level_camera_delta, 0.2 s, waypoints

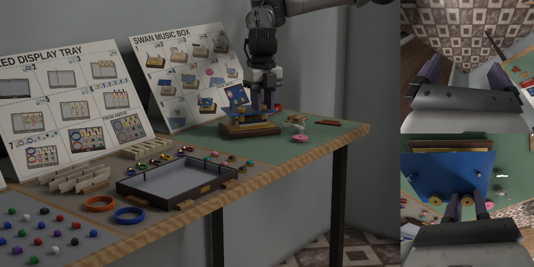R 158 394 1549, 0 100 0, 91 0 41, 28. L 698 247 1419, 0 100 0, -99 0 14, 94. Base. Camera 479, -1 29 96, 100 3 0

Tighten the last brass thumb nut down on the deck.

R500500500500500500507 L500500500 B500500500
